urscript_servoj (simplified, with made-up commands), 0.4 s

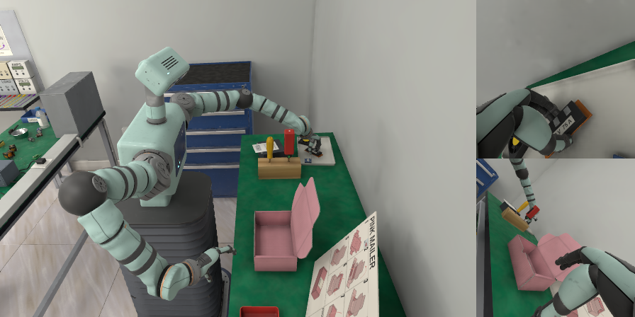R joints 37 129 -93 128 26 57 8, 265 -387 970, 35 35 -87, 61 61 50, 81, tips 13 -11 103, 18 88 105, 3 90 106. L joints 76 54 -90 57 75 -61 98, 650 413 847, 0 0 -100, -74 -67 0, 29, tips 13 -20 104, 18 -60 105, 3 -61 105. Torso joints 256. Base. Camera 389 -1016 1745, -7 84 -55, 100 4 -6
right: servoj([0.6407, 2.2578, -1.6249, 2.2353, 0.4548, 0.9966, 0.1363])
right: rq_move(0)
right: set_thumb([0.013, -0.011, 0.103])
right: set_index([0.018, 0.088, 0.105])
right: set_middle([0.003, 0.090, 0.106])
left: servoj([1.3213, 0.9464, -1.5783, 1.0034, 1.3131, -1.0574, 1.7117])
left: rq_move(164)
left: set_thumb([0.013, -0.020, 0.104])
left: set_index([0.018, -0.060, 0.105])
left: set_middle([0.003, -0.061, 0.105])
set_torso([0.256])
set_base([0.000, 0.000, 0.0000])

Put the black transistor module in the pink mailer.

right: servoj([0.6406, 2.2585, -1.6275, 2.2362, 0.4544, 0.9984, 0.1328])
right: set_thumb([0.013, -0.010, 0.103])
right: set_middle([0.004, 0.089, 0.106])
left: servoj([1.4650, 1.1693, -1.5854, 1.3351, 1.4092, -1.2460, 1.8040])
left: rq_move(211)
left: set_thumb([0.015, -0.040, 0.098])
left: set_index([0.017, -0.047, 0.101])
left: set_middle([0.004, -0.054, 0.103])
